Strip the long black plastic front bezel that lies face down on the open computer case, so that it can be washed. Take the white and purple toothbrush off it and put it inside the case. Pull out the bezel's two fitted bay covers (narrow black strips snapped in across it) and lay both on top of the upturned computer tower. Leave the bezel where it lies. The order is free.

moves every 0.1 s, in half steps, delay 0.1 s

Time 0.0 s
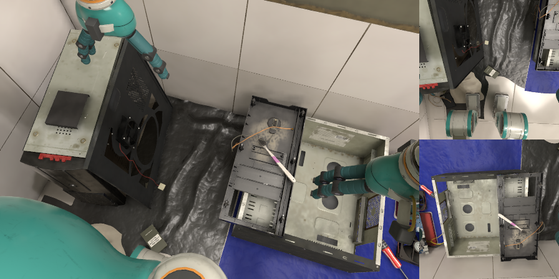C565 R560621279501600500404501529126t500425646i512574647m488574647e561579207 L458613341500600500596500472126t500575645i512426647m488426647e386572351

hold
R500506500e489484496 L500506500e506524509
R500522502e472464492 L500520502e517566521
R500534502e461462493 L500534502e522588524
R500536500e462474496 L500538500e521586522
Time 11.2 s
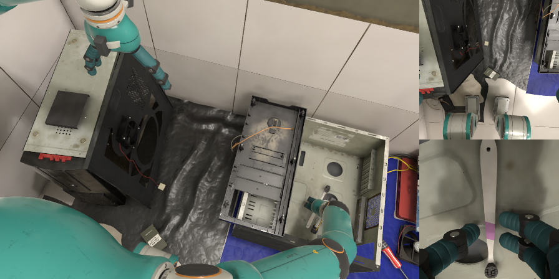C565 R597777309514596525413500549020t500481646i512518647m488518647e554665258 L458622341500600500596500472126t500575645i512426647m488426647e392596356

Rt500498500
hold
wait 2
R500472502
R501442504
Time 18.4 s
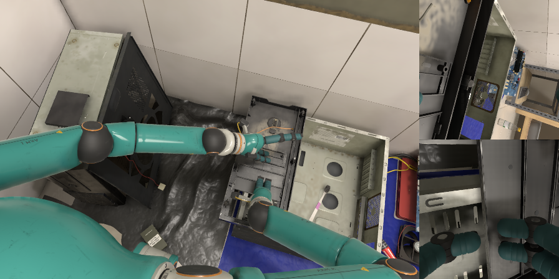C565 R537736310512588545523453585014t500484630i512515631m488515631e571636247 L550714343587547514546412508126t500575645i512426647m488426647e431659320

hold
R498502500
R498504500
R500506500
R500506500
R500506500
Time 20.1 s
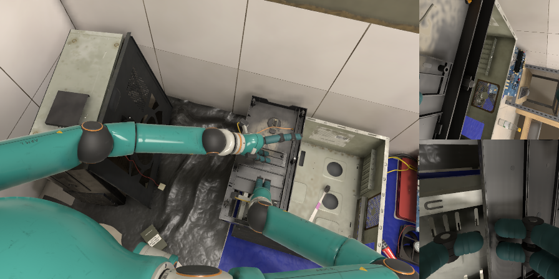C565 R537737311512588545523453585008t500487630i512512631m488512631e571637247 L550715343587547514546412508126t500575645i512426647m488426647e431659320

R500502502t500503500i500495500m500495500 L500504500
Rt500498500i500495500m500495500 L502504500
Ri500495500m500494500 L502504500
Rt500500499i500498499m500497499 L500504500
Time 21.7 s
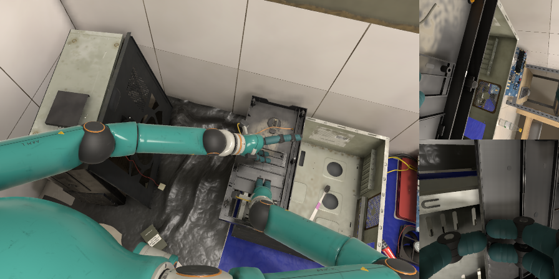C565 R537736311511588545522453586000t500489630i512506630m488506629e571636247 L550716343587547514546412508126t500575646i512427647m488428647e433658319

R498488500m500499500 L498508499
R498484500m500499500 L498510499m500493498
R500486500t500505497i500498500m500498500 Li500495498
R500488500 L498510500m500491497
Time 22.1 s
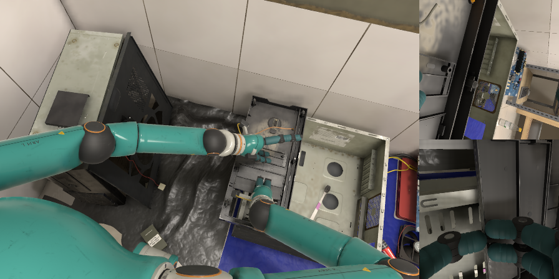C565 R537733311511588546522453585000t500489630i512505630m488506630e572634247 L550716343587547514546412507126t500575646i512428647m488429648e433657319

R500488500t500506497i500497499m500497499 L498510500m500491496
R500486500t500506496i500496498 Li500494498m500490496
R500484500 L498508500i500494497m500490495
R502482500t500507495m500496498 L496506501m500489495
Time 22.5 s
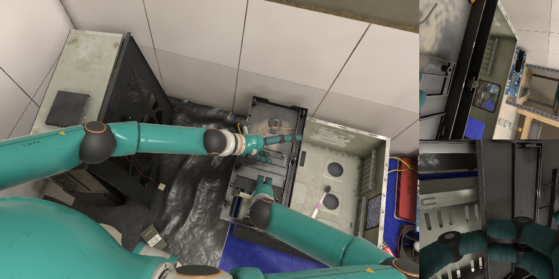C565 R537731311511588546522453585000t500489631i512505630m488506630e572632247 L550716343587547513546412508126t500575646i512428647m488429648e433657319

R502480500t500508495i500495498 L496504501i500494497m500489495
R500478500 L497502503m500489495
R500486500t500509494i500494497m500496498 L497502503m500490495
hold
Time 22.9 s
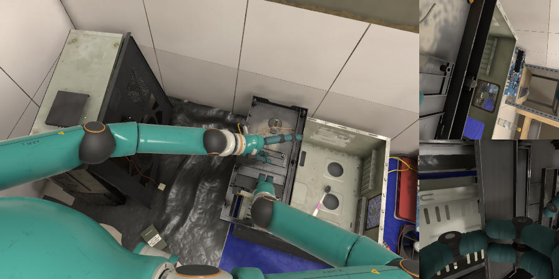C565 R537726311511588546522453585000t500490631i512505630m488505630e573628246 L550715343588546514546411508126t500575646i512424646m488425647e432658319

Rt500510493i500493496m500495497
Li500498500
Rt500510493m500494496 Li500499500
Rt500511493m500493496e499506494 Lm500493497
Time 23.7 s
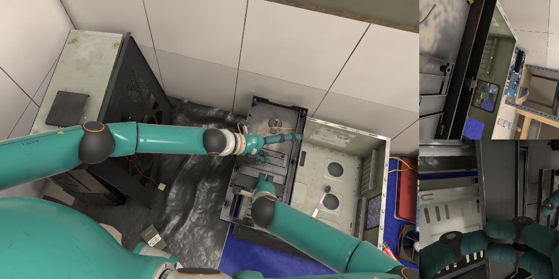C565 R536726311511588545522453586000t500491631i512505630m488505630e573631243 L550715343587547514546412508126t500575645i512424645m488425646e432658320

R502500500e492528467
R501500498500502500500t500506496m500496498e490530467 Lm500494498
Re488534466
Rt500505496m500497498e485538462 Lm500495498
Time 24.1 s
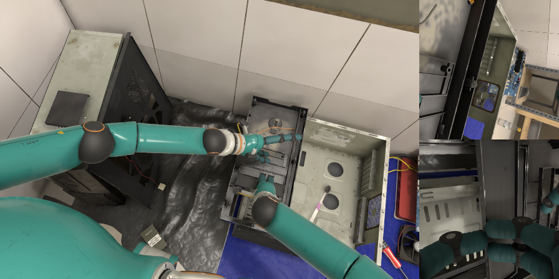C565 R537725311511588545523453586000t500490631i512505630m488505630e571636236 L550715343587547514546412508126t500575645i512426646m488425646e432658320

R502500500e481542461
Re478544460
Ri500496498e473548463
R502502500t500505497e470548460 Lm500495498
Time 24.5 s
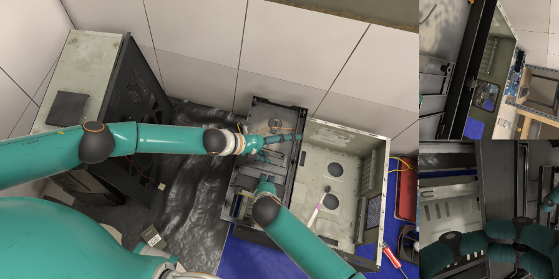C565 R537725311511589545523453586000t500490631i512505630m488505630e568645227 L550715343587547513546412508126t500575645i512426646m488425646e432658320

Re464552461
R502500500e458556460
R502500500e455556463
Re450556469
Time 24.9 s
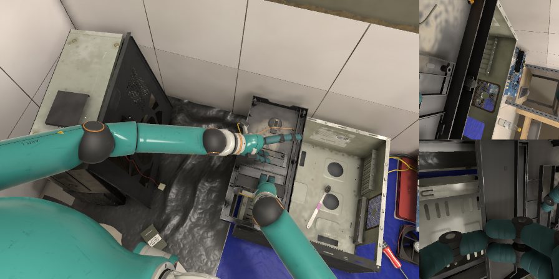C565 R537725311511588545522453586000t500490631i512505630m488505630e560656218 L550715343587547513546412508126t500575645i512426646m488425646e432658320

R501490498e459542473 L498502500m500496498
R506462492e487506480 L498498500
R511434487e517470486 L500494500m500496499
R515414484e532450486 L500490500m500497499
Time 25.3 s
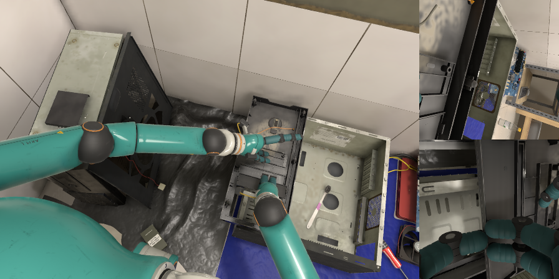C565 R538720310511588546522453586000t500490631i512505630m488505630e554661212 L550715343587547514546412508126t500575645i512426646m488424645e431659320

R517400484e535440490 L500490500m500501501
R515394484e533438492 L500492502m500504501
R511394493 L500492500m500504501
R502398510 Lm500503501
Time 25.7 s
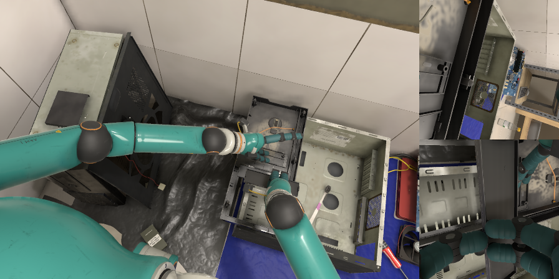C565 R541698307511588546522453585000t500490631i512505630m488505630e562648210 L550713343587547514546412508126t500575645i512426646m488424646e430659321

R493404530
R480414554
R471428570e543448613
R468448575500498500500e534442611
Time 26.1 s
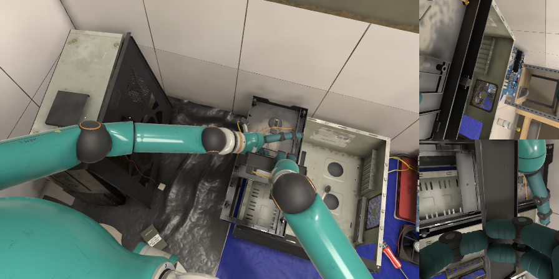C565 R539680313511588546523453585000t500490631i512505630m488505630e568642222 L550713343587547514546412508126t500575645i512426646m488426646e430659321

R466460574e520448606
R463464570500494500500
R463466570500490500500
R457468572499486502500
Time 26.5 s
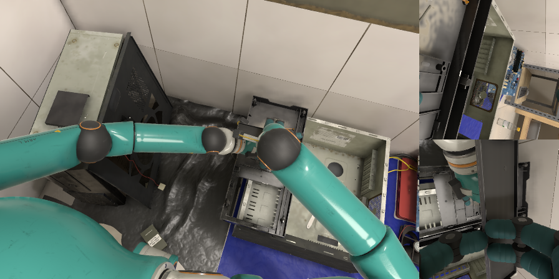C565 R532670328512589545521453586000t500490631i512505630m488505630e572632246 L550713343587547514546412508126t500575645i512426646m488426646e430659321

R443470575499484502500
R431470575498482500500
R423474573498482499500
R415480567498482500500
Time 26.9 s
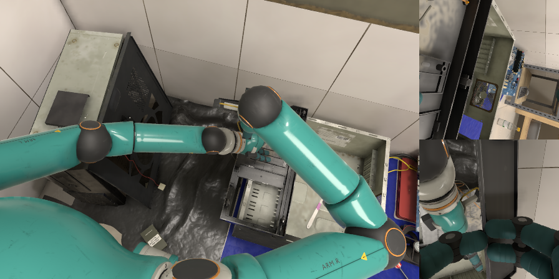C565 R518663346506590544510456589000t500490631i512505630m488505630e563639276 L550713343587547514546412508126t500575645i512426646m488426646e430659321

R411486560498484500500
R407492552500484500500
R402496547500484500500e442486579
R401500543498484500500i500495497e441480573
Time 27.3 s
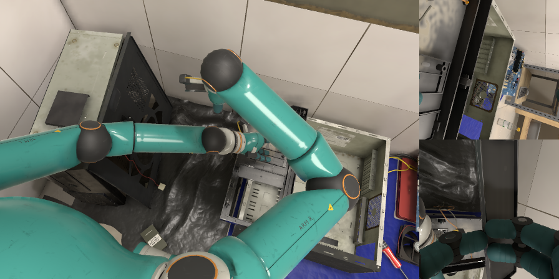C565 R498661359500590543499457590000t500490631i512505630m488505630e550639295 L550713343587547514546412508126t500575645i512426646m488426646e430659321

R401500541498484500500
R401502541498484500500
R399502542498482500500
R399502542498482500500
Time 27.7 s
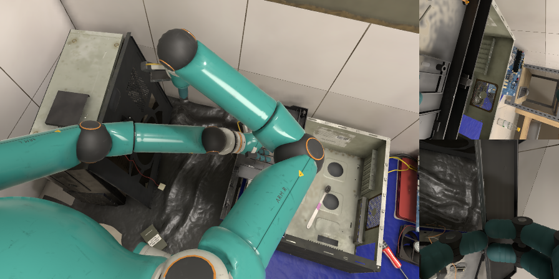C565 R479661367496591541490459591000t500490631i512505630m488505630e538638306 L550713343587547514546412508126t500575645i512426646m488426646e430659321

R400502540498484500500
R400502540498484500500
R401502541498484500500
R401504541498484500500
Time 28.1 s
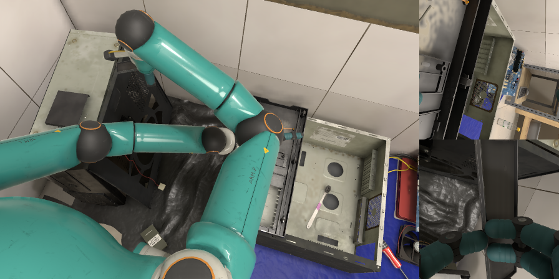C565 R454662378491592537477462589000t500490631i512505630m488505630e514635319 L550713343587547514546412508126t500575645i512426646m488426646e430659321

R400502540498484500500e412472527
R400502540498486500500e406468522
R401502541500492500500e396470514
R400508540500496502500e386476506
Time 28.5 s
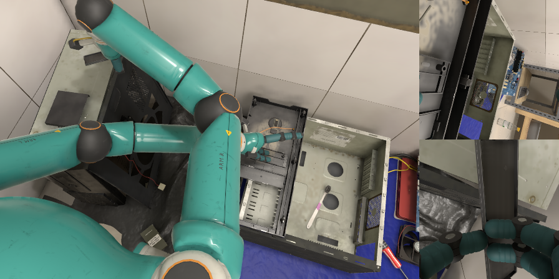C565 R435662386488593534468464587000t500490631i512505630m488505630e499630323 L550713343587547514546412508126t500575645i512426646m488426646e430659321

R408522536e390478497
R421536531
R445550521
R472554513
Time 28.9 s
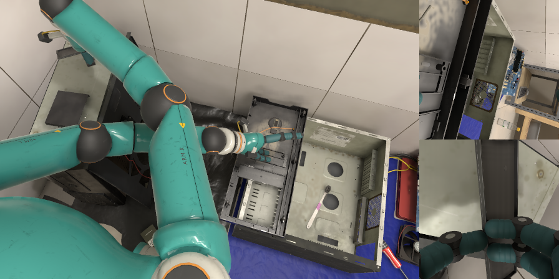C565 R413668394487593534466464587000t500490631i512505630m488505630e471625321 L550713343587547514546412508126t500575645i512426646m488426646e430659321

R491546506
R497532503
R500518500
Rt500504498
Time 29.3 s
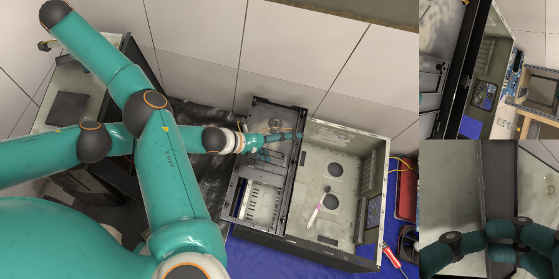C565 R411676395487593534466463587000t500490631i512505630m488505630e468627320 L550713343587547514546412508126t500575645i512426646m488426646e430659321

R500500500
hold
R500500500
R500504500
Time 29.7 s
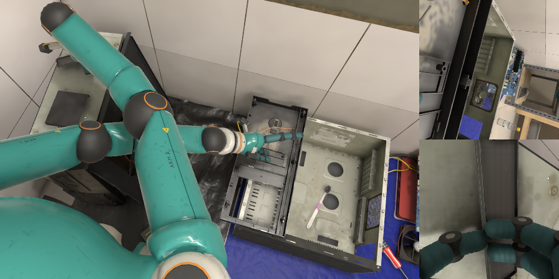C565 R411677395487593535466463587000t500490631i512505630m488505630e469628320 L550713343587547514546412508126t500575645i512426646m488426646e430659321

R500508500
R500508500
R500508500
R500510500
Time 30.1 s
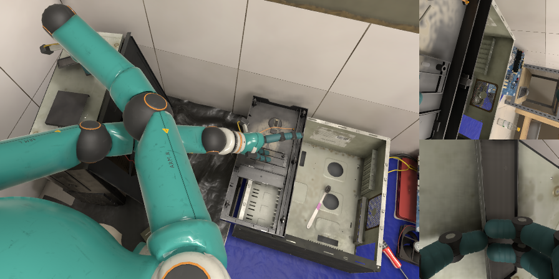C565 R411678395487593535466463587000t500490631i512505630m488505630e468628320 L550713343587547514546412508126t500575645i512426646m488426646e430659321

R500510500
R500508500
R500508500
R500510500
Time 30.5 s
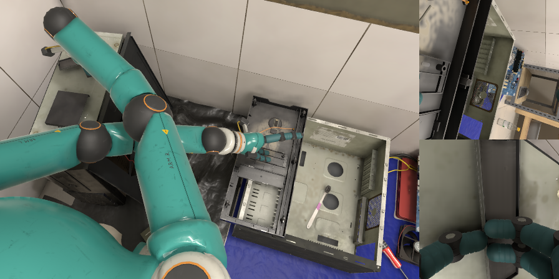C565 R411680395487593535466463587000t500490631i512504630m488505629e468629319 L550713343587547514546412508126t500575645i512426646m488426646e430659321

R500510500
R500510500
R500500500
hold
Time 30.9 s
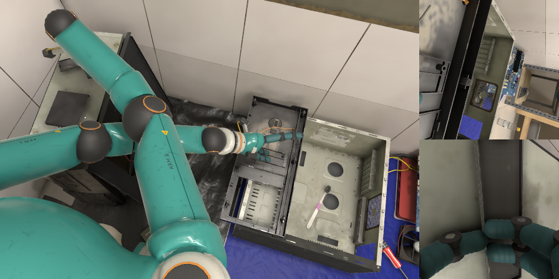C565 R411681395487593535466463587000t500490631i512504630m488505629e468630319 L550713343587547514546412508126t500575645i512426646m488426646e430659321

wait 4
Rt500503498i500496497m500498499
Rt500501500i500499499m500499500
Rt500499500i500501500m500501500
Rt500498500i500502500m500502500
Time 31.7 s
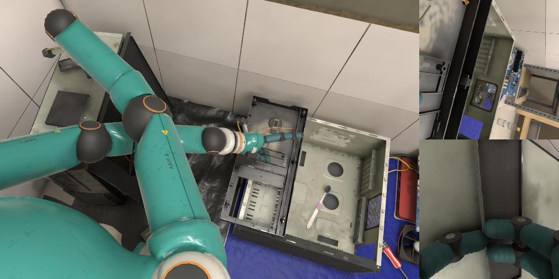C565 R411681395487593535466463587000t500490631i512504630m488505629e468630319 L550713343587547514546412508126t500575645i512426646m488426646e430659321

Rt500496500i500503500m500504500
Rt500495500i500505500m500505500
Rt500491501i500510501m500509501
Rt500491500
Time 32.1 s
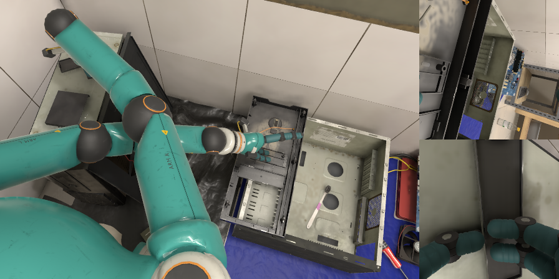C565 R411681395487593535466463587005t500486630i512508630m488509629e468630319 L550713343587547514546412508126t500575645i512426646m488426646e430659321

Rt500492500m500506501
Rt500495499i500503500
hold
hold
Rt500498500
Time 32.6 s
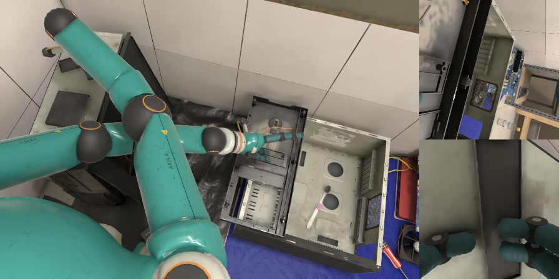C565 R411681395487593534466463587019t500480628i512516630m488516631e468629319 L550713343587547514546412508126t500575645i512426646m488426646e430659321

Rt500499501
hold
R500504500500500500500
Rt500500501
hold
R500500500t500503501i500499500m500499500
R500476502t500502500
R502446501t500504499i500497499m500497499
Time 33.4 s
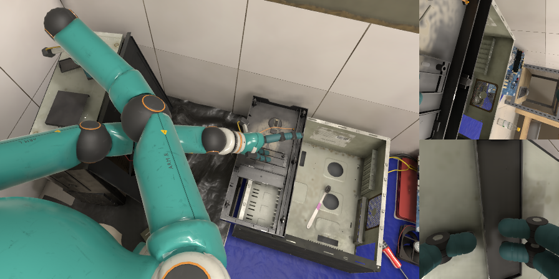C565 R411681395487593534466464587018t500481629i512516630m488516631e468629319 L550713343587547514546412508126t500575645i512426646m488426646e430659321

R519424494t500504498i500496498m500496498
R542418484t500501500i500500501m500500501
R570442474t500500501i500501501m500501501
R590470465i500502501
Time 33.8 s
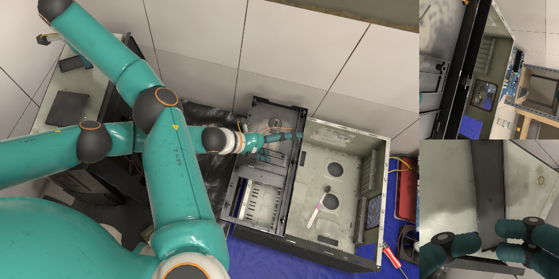C565 R416666394487593535467463587011t500485628i512513629m488513630e475626322 L550713343587547514546412508126t500575645i512426646m488426646e430659321

R602490460500506500500e613536499
R603496458500512500500e605530492
R605498457501514498500e601530483
R602498460502516500500e593528476
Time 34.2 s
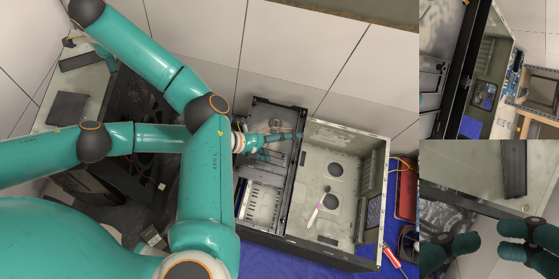C565 R436662385488593536470462588013t500484629i512515631m488514631e499633322 L550713343587547514546412508126t500575645i512426646m488426646e430659321

R601500458500516500500
R603500458500516500500
R603500458502516500500
R601498458502516500500e591502456
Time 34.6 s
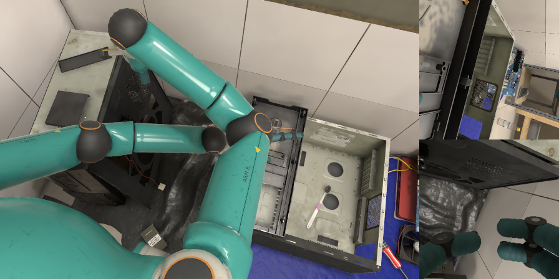C565 R459661376492592539481460590013t500484629i512515631m488515631e519639316 L550713343587547514546412508126t500575645i512426646m488426646e430660321

R601498458502516500500e596482453
R602498460500516500500e588486447
R602500460500514500500e577496441
R601498458502516500500e575498433
